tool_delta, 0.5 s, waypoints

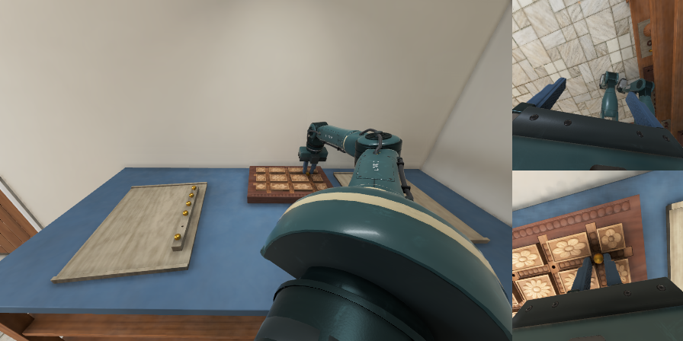R 240 411 712, 0 98 20, 100 0 -1, 23. L -379 325 -179, -1 100 0, 54 1 84, 110. Base. Head -57 30. Camera 473, 0 50 87, 100 0 0

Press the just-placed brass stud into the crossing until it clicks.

R505500489500500500478 L500500500 B500500500 E501500
